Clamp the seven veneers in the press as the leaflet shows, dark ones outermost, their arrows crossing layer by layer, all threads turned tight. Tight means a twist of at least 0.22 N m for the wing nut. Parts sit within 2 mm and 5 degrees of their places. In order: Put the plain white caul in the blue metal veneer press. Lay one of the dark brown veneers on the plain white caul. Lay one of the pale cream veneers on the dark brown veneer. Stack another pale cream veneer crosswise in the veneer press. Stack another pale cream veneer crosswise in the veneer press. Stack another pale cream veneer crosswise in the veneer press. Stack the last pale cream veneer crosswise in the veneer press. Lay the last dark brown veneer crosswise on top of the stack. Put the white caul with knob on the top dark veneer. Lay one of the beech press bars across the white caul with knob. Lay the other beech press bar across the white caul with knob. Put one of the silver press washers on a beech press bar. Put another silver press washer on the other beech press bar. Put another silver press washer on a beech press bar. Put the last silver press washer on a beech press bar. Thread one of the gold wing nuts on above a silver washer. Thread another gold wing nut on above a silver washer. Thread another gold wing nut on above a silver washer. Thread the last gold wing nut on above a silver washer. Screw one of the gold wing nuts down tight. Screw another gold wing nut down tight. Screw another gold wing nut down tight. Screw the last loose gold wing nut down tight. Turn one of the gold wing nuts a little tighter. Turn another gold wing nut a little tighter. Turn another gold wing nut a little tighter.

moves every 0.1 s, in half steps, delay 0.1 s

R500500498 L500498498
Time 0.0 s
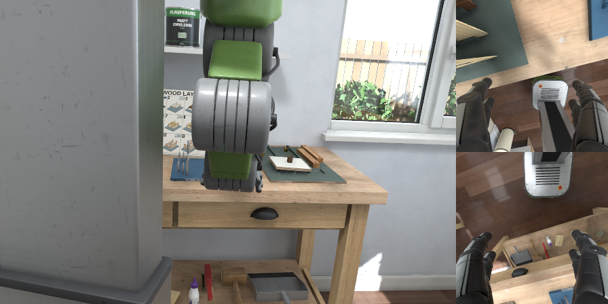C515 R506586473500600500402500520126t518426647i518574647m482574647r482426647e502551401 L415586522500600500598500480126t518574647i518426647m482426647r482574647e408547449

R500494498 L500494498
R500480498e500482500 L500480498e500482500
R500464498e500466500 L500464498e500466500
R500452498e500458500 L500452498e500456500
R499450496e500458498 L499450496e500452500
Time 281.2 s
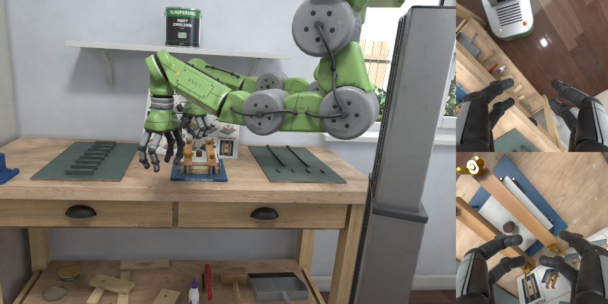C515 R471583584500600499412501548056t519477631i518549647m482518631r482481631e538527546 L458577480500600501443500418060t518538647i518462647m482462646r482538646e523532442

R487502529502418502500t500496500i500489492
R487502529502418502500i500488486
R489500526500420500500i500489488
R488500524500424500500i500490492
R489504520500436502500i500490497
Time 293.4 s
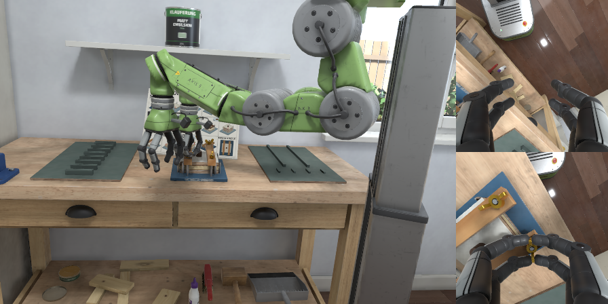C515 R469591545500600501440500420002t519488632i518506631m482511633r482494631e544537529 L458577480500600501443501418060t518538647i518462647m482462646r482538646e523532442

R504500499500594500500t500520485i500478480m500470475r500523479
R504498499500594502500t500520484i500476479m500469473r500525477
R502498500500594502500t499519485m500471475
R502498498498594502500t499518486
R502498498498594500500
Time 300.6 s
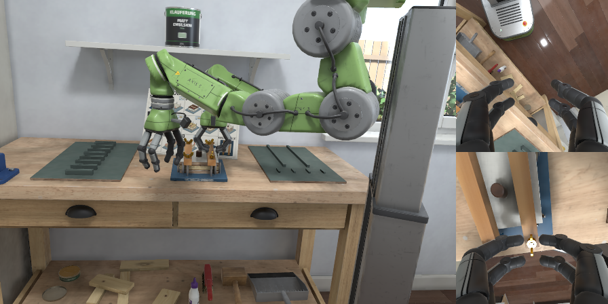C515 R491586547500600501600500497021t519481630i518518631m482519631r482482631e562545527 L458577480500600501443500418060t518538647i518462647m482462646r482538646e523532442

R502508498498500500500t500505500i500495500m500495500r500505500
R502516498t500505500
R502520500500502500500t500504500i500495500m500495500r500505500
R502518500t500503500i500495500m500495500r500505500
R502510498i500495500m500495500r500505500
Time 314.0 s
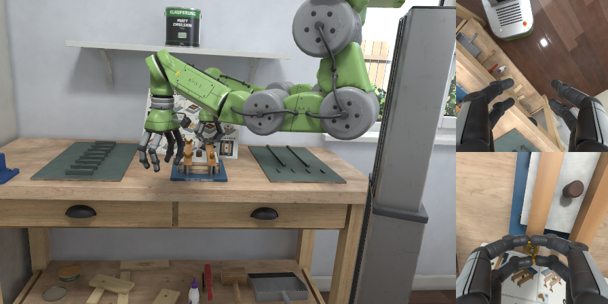C515 R486591595500600501405500470000t519490631i518505630m482510631r482495630e547535547 L458577480500600501443500418060t518538647i518462647m482462646r482538646e523532442

hold
R502498500500506500500t500511493i500486491m500482490r500514491
R502498500500508500500t500499500i500499500m500499500r500501500
Ri500501500m500500501r500499500
R502494498500504500500t500499500i500502500m500501500r500498500
R502470498t500499499i500503499m500501499r500497499
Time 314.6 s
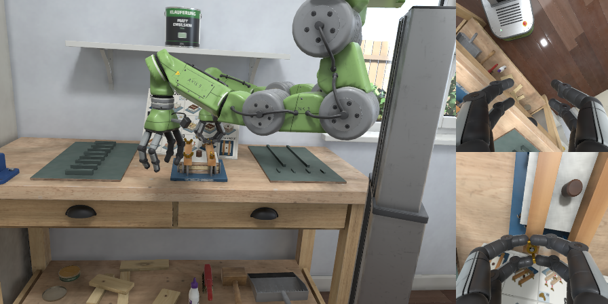C515 R486591595500600500404500472002t519488631i518506631m482512632r482494631e547534548 L458577480500600501443500418060t518538647i518462647m482462646r482538646e523532442

R499442494500500500500t500498499i500503500m500501499r500497500
R488424476t500492499i500511500m500506498r500489500
R471418454t500488500i500516500m500511499r500484500
R458422436t500489501i500515500m500511499r500485500
R450430426t500495501
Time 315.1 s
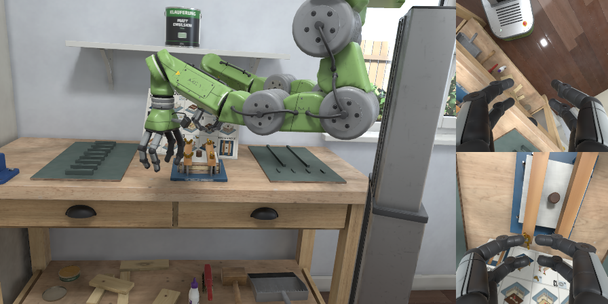C515 R482574589499600501404500472024t519478631i518518630m482520631r482482630e544524545 L458576480500600500443500418060t518538647i518462647m482462646r482538646e523532442

R450436424e466464482
R453438429t500500499r500498500e465470484
R463450442e471470487
R474462458e476476490 Le498500500
R488480476e483490497
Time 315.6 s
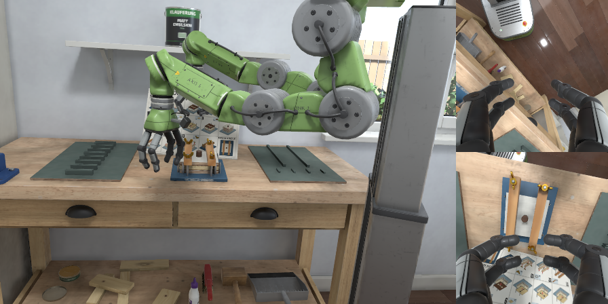C515 R469558571500600501404500472034t519475630i518525631m482525630r482475630e537516540 L458577480500600500443500417060t518538647i518462647m482462646r482538646e523532442

hold
R502498500
hold
hold
hold
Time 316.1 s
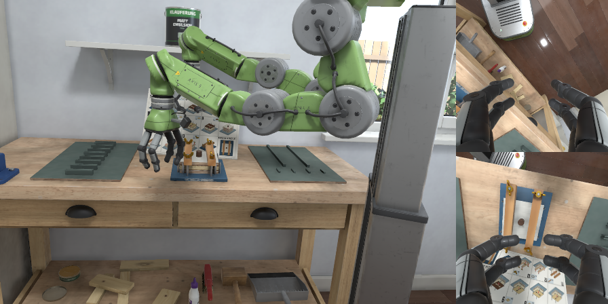C515 R468557569500600500404500472034t519475630i518525631m482525630r482475630e537515540 L458577480500600501443500418060t518538647i518462647m482462646r482538646e523532442

hold
hold
hold
hold
hold
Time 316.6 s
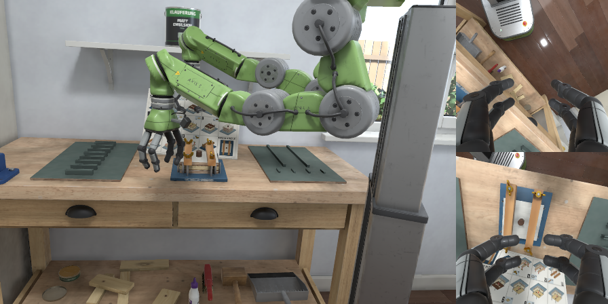C515 R468557569500600500404500472034t519475630i518525631m482525630r482475630e537516540 L458577480500600501443500418060t518538647i518462647m482462646r482538646e523532442

hold
hold
hold
hold
hold
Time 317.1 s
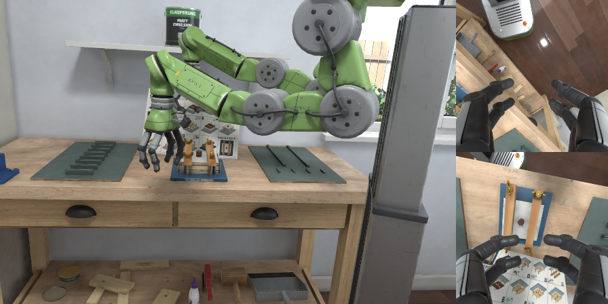C515 R468557569500600500404500472034t519475630i518525631m482525630r482475630e537516540 L458577480500600501443500418060t518538647i518462647m482462646r482538646e523532442

done
